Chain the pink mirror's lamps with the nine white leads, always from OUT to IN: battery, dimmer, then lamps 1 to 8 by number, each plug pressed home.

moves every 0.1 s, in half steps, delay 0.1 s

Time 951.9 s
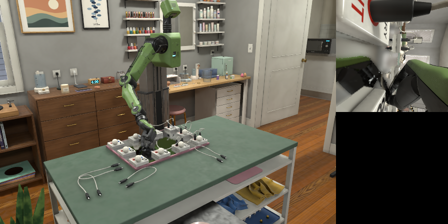C517 R466637561471557424591492459000t513538624i516559626m507544567r490541559e434579668

Rm500500497r500501498
hold
hold
R496498501m500501498r500501499
R496488501
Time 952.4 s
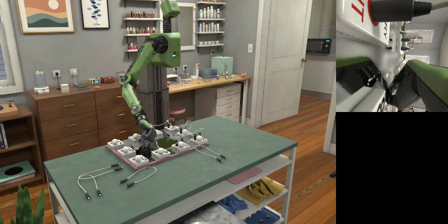C517 R466637561471557424591492459000t513538624i516559626m507544564r490542556e434579668

R497476500
R500468503t502509497i502488496
R500470503t501506498i501491497m500500501r500500501
R500480503m500500502
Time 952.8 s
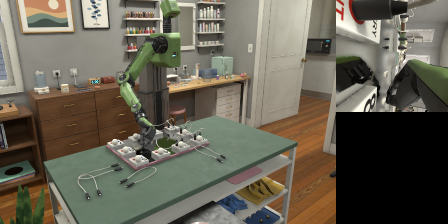C517 R466633561470558424591493459000t514537624i516558626m507545562r490543556e430576667

R500490500r500499502
Rm500500502
R500500500
hold
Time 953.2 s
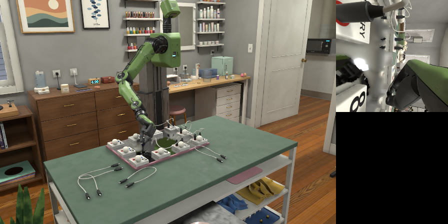C517 R465631561470558424591493459000t514536624i516558626m507545565r490542558e428574667

R502494499
R503472495502510490500
R508448491506518479500
R516446492508524472500
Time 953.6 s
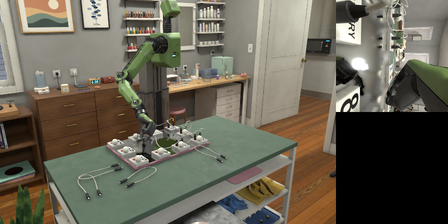C517 R466627560469560426589490455000t514536624i516558626m507545565r490542558e428573666

R522458495509526470500
R525470495509526470500
R525476495507524471500
R525480495507524471500
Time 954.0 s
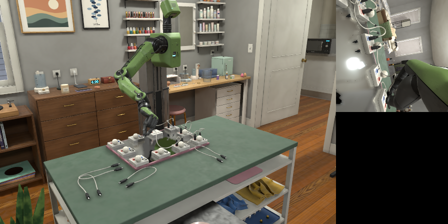C517 R470619559471570435575475439000t514536624i516558626m507545565r490542558e427569664

R523480494506526469500
R521482493506526469500
R521482491506526469500
R521482491504526471500
